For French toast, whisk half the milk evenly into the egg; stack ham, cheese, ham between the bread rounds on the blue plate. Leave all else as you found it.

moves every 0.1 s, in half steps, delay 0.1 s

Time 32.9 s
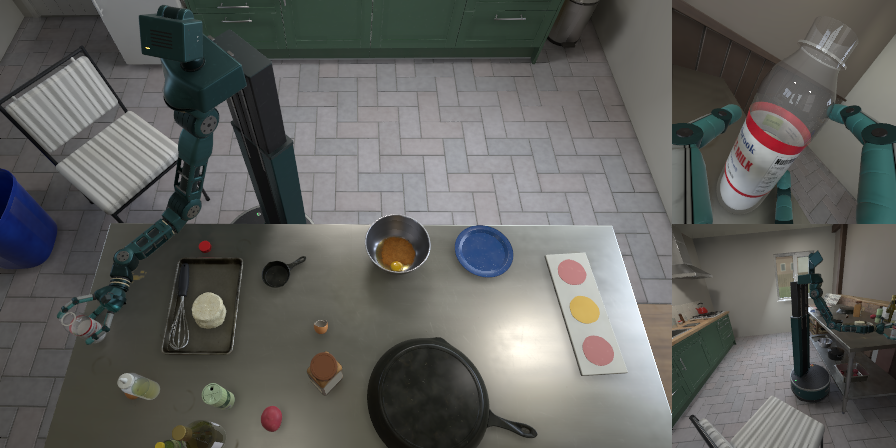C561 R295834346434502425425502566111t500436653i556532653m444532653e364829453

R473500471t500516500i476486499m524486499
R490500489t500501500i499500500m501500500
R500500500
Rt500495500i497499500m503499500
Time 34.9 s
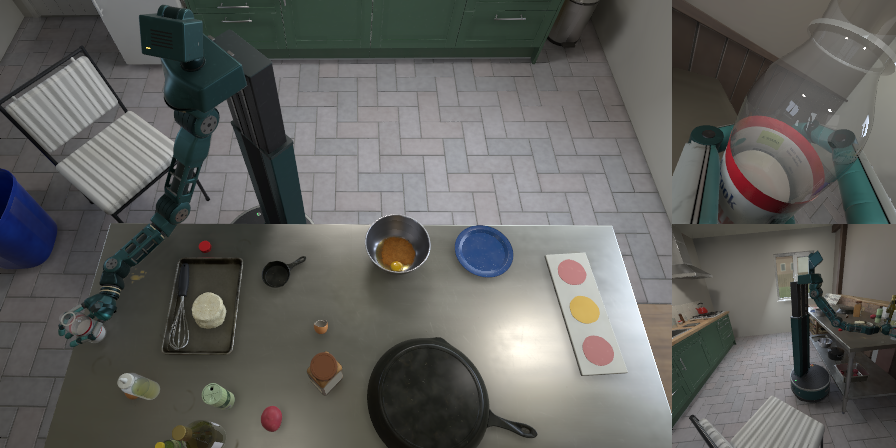C561 R290834341434502425425502566023t500471651i513507649m487507649e357822446

Rt500508497i491495498m509495498
Rt500522489i481489489m519489488
Rt500531483i471483475m529483474
Rt500528485i476486479m525485478
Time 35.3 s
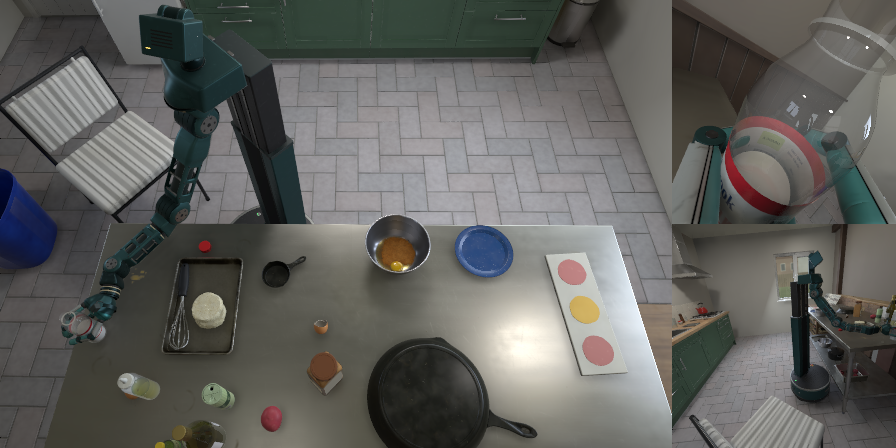C561 R290834341434502425425502566009t500474649i505503646m494503646e357822446

Rt500524488i477486480m524485480
Ri477486480m524485480
Ri477486480m524485480
Ri477486480m523485480
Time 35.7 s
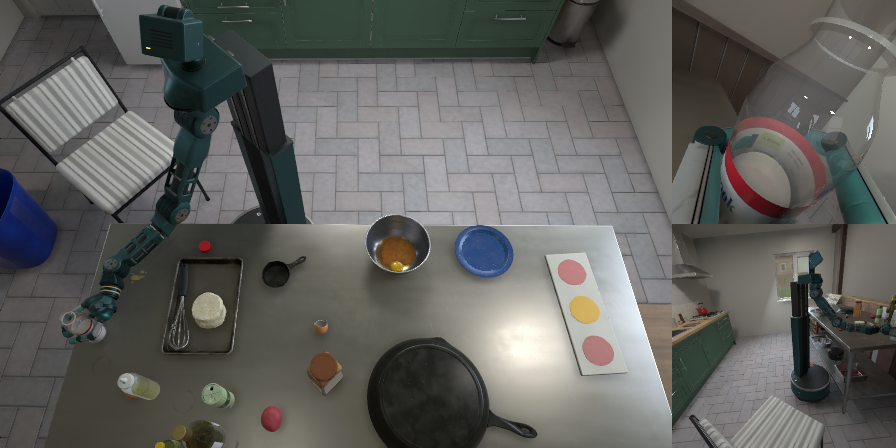C561 R290834341434502425425502566008t500475648i505503646m494503646e357822446

R502494501i477485480m523485480
R506470499501498503500i477485480m523485480
R516440501500496504500i478485481m523485480
R547434504498488511500i478485481m523485481
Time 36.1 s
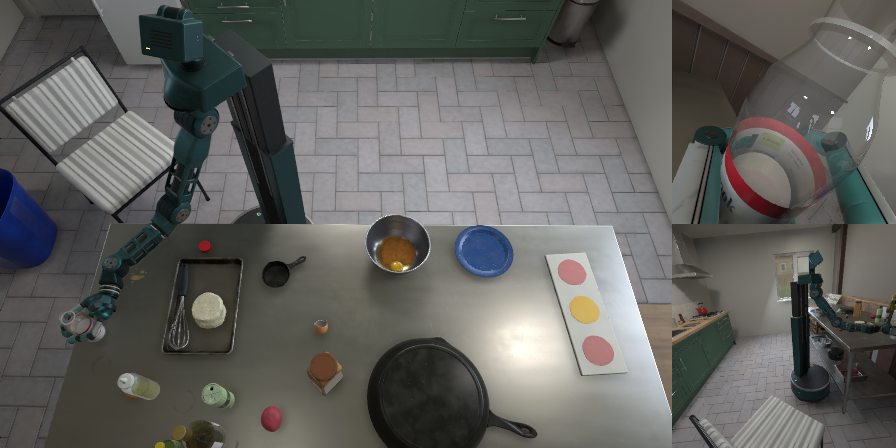C561 R291830340435502424424501565008t500475648i505503646m494503646e358822446

R581448511498480518500i478485481m523484481
R602460510497476524500i478485481m523484481
R608466509497476524500i478485481m523484481
R610470506499476523500i479485482m522484481
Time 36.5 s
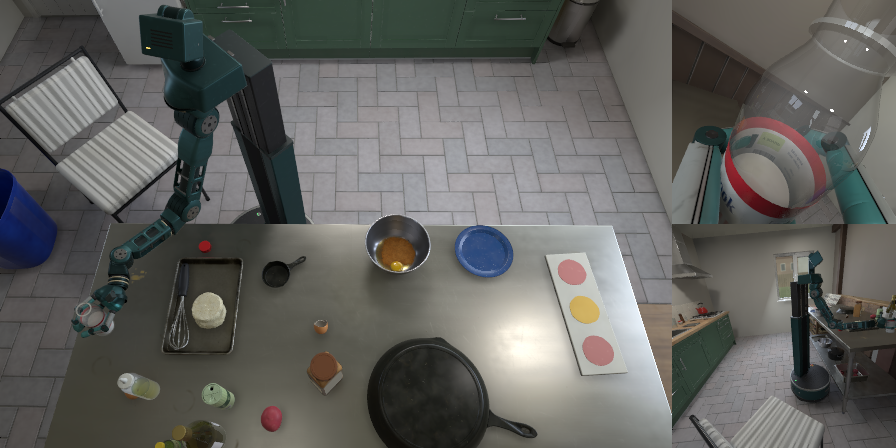C561 R308820342446493416417492555008t500475648i505503646m495503646e364828451

R612472507499476523500i479485482m522484481
R613472505501478522500t500525488i479485482m522484481
R613474505499478521500i479485482m522484481
R614476503499476521500i479485482m522484481
